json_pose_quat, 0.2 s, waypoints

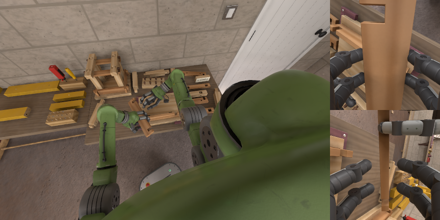R 506 -140 201, 0 86 -50, 0 50 86, 32, tips 19 -24 146, 18 24 146, -18 24 146, -18 -23 146. L 425 -78 172, 0 -50 -87, -1 87 -50, 49, tips 18 33 146, 18 -32 146, -18 -33 146, -18 33 146. Base. Head -31 59. Camera 91 -36 837, 44 -26 -86, -51 -86 0
{"right": {"position": [0.506, -0.140, 0.201], "rotation": [0.001, -0.002, 0.867, 0.498], "gripper": 0.032, "thumb": [0.019, -0.024, 0.146], "index": [0.018, 0.024, 0.146], "middle": [-0.018, 0.024, 0.146], "ring": [-0.018, -0.023, 0.146]}, "left": {"position": [0.425, -0.078, 0.172], "rotation": [0.002, 0.005, -0.966, 0.259], "gripper": 0.049, "thumb": [0.018, 0.033, 0.146], "index": [0.018, -0.032, 0.146], "middle": [-0.018, -0.033, 0.146], "ring": [-0.018, 0.033, 0.146]}, "base": [0.000, 0.000, 0.000], "head": [-0.537, 1.037]}

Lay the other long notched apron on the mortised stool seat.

{"right": {"position": [0.505, -0.139, 0.200], "rotation": [0.000, -0.001, 0.867, 0.499], "gripper": 0.030, "thumb": [0.019, -0.022, 0.146], "index": [0.018, 0.023, 0.146], "middle": [-0.018, 0.023, 0.146]}, "left": {"rotation": [0.001, 0.004, -0.966, 0.259], "gripper": 0.035, "thumb": [0.018, 0.006, 0.137], "index": [0.018, 0.008, 0.130], "middle": [-0.018, 0.007, 0.130], "ring": [-0.018, -0.007, 0.130]}}
